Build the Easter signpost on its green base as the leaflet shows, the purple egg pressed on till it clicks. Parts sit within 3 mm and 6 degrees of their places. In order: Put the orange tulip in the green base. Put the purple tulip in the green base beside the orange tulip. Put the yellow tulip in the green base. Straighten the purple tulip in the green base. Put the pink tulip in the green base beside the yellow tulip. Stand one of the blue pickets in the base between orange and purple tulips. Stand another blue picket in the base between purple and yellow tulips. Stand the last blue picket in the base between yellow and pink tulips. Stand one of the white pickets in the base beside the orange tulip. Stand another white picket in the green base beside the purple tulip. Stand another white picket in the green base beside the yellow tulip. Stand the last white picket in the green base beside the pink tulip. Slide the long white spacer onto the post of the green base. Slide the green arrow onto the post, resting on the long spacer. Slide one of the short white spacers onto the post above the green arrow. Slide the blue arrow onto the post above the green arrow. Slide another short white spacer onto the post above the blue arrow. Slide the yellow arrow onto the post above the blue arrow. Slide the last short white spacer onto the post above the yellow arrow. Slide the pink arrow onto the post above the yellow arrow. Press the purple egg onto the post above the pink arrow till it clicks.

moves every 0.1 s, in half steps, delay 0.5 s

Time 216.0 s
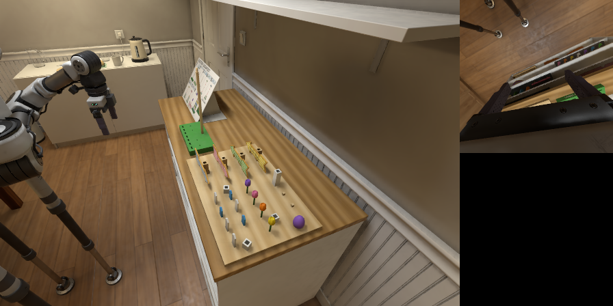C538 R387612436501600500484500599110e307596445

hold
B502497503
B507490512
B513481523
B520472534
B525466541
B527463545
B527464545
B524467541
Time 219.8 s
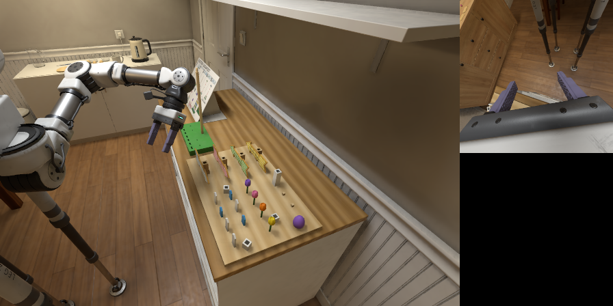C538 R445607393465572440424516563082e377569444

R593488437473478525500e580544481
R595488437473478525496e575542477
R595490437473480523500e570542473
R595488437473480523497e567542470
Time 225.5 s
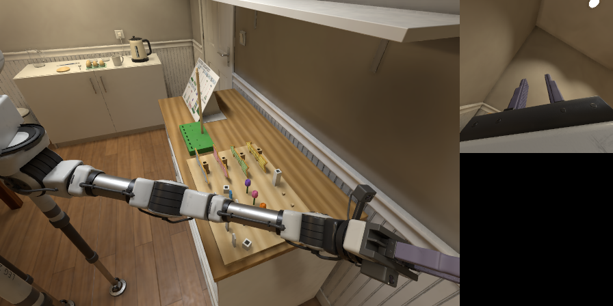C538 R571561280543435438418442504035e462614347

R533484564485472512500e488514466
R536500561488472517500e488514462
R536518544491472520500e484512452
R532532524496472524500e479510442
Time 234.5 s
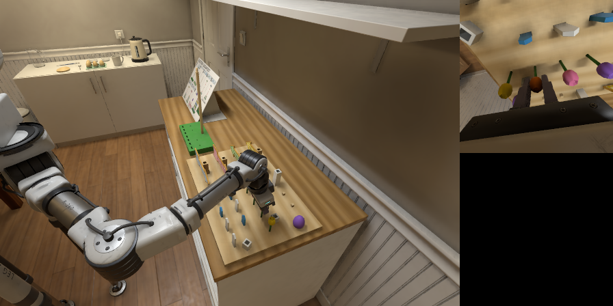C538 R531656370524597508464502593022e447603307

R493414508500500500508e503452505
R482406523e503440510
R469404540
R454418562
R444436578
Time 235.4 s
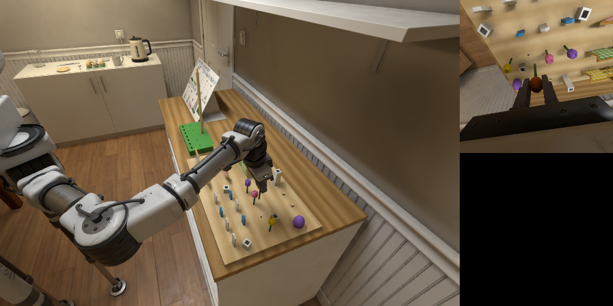C538 R527631375525597508464502593023e448591309

R430508595e521492545
R430512595499500502500
R429512596
R430514595e523496563
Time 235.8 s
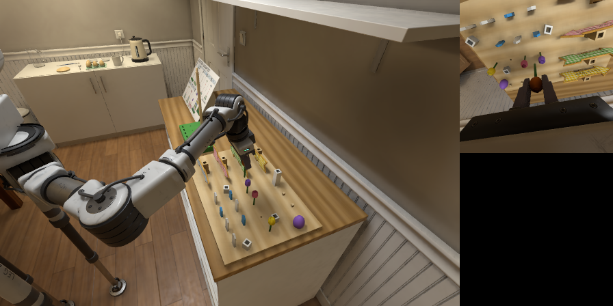C538 R515624393525597508464502593023e450585314

R432514595e521492568
R430512595e520496572
R429512596e518496578
R430514595e515496581
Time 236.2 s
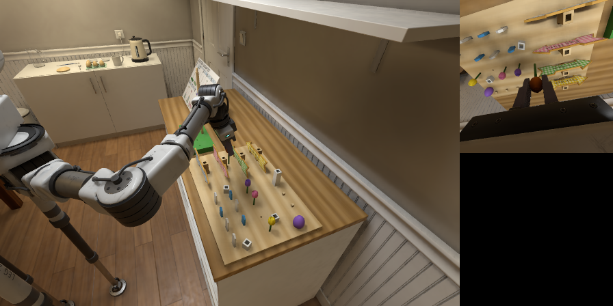C538 R501626413525597508464502593023e454583323

R432514595e511496586
R432512595501500503500e507498591
R433512598e503502596
R435512598e498500601
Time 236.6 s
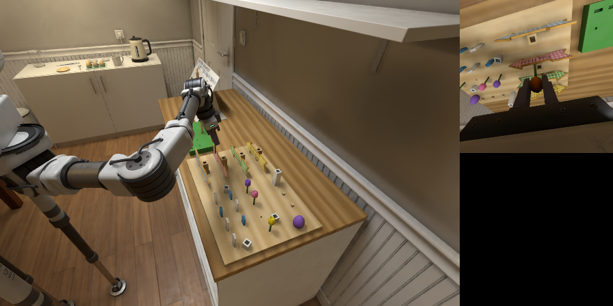C538 R487628432525597508464502593023e459582337

R438514602e493504603
R442512603e486504605
R446514604e479504607
R450512605
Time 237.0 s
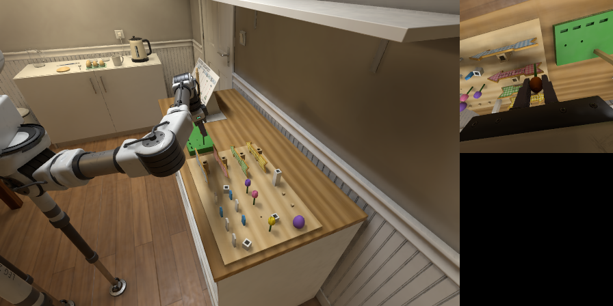C538 R474631451524597508465501593023e461581354

R455512607
R460514611
R468516614e448514609
R476518614e439510606
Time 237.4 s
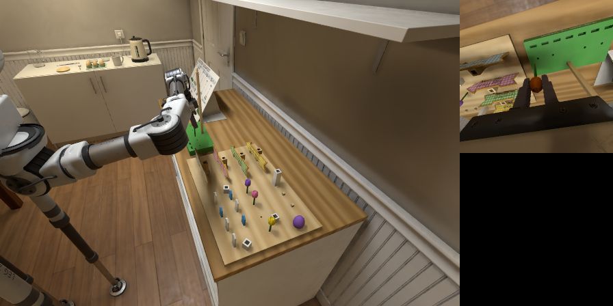C538 R462633472524597508465501594023e460582375

R481522612
R482530602
R487538576
R495538547
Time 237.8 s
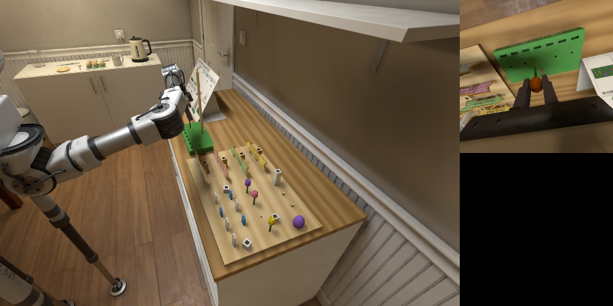C538 R454636494524597508465501594023e454584397

R500524519
R501510504
hold
hold
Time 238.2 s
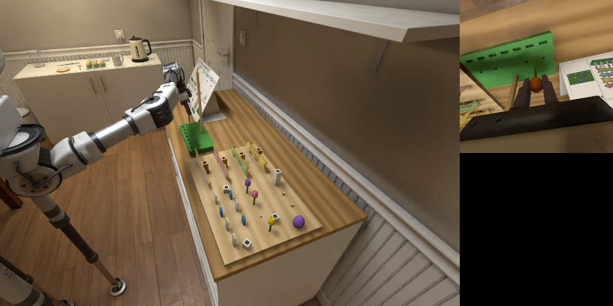C538 R449641515524597508465501593023e441588418

R502500501499500502500
hold
R500500500
hold
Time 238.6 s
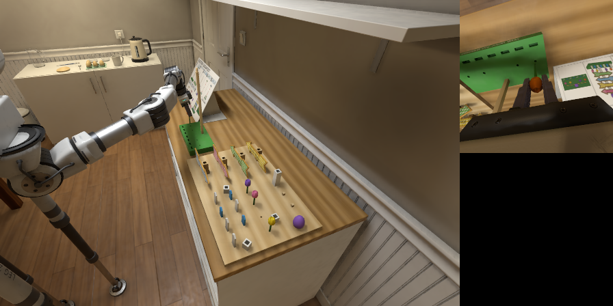C538 R449645519524597509464500593023e436591423

R500504500501500498490
R499510504499500496500
R497516503
R497518503
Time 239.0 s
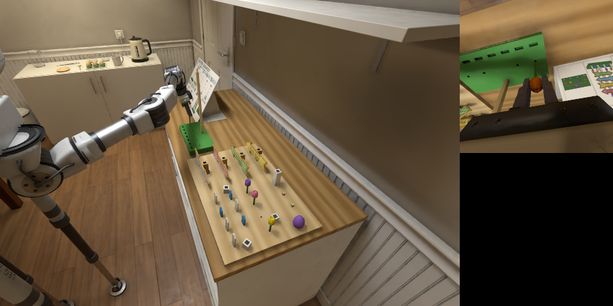C538 R449645519524597509464500593023e436592424

R498516499
R500514500
R500510500
R500508500
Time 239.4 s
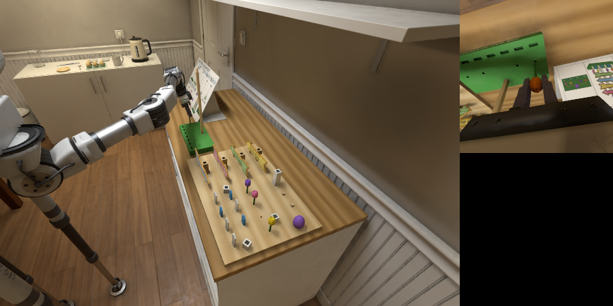C538 R449646519525596509464501593022e436592424

R500506500
R500504500
hold
hold
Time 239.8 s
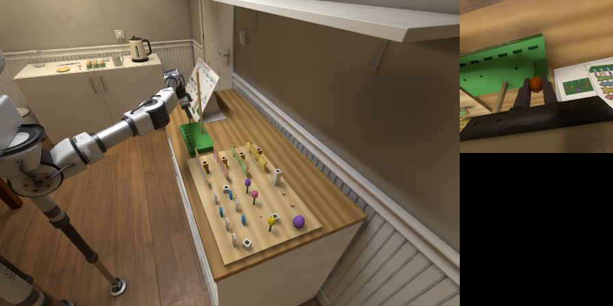C538 R449649520525596509464501593022e436594424

hold
R500504500503500499500e504492495
R499506502503500497500e504492495
R502508501503500497500e506502496
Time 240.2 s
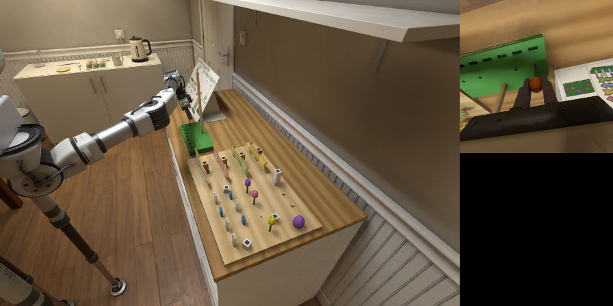C538 R449650520525596509464501593022e436594424

R499508502503500499500e503502497
Re503504497
R500500500502500501512
hold
hold
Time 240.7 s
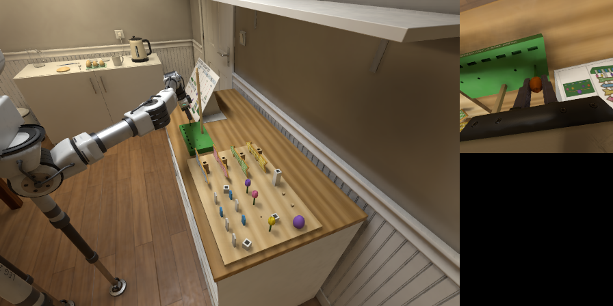C538 R449651520527596510464500593022e436593424

hold
hold
hold
R500496500
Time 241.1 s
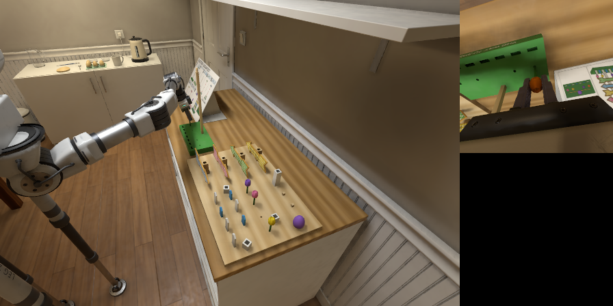C538 R449652520527596511464499593022e437594423

R500478500
R500454500
R501428496
R504416489
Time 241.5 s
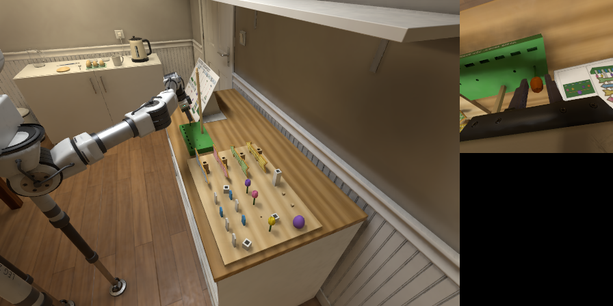C538 R449652520527596511464499593034e437594423

R510408465e519446468
R513414437498500499500
R518438409
R519470393e567476402
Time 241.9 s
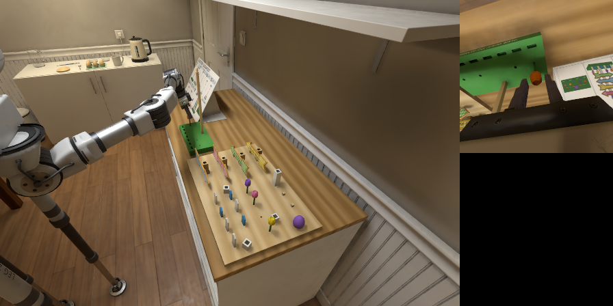C538 R449646520527596511464499593034e437592423

R526500384e566486392
R531512382e559492387
R539518384e552504391
R546520389e543506390
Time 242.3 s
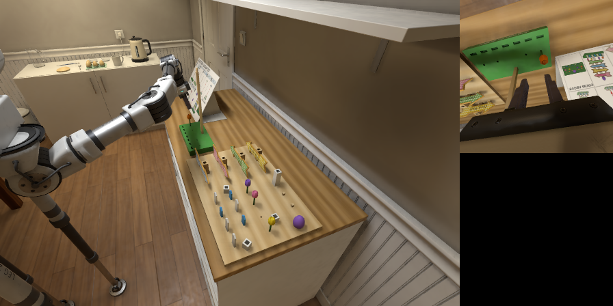C538 R450628511527596511464499593034e440583417

R553522393497500501500e535506391
R559522395e527510395
R564518399e521512395
R567520402e514514401
